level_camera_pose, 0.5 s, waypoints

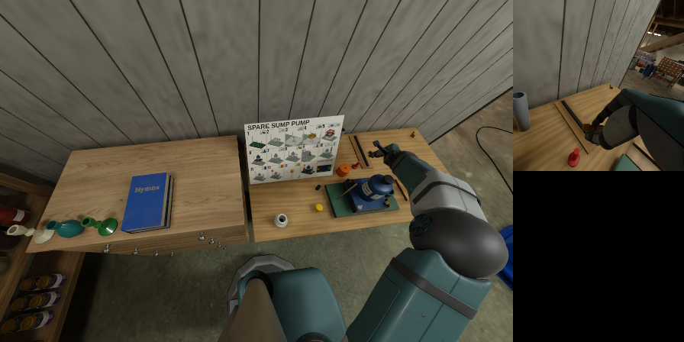R 532 647 431, -15 91 39, 87 -7 49, 4, tips 17 33 125, 16 58 126, 6 44 64. Base. Head 83 62. Camera 1635, 0 88 47, 100 0 0
R633662358485591539587493549004t500500500i500500500m500500500 B500500500 E500500

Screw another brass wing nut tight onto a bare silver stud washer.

R620645336485591539587493549000t500514496i502488495m500501499
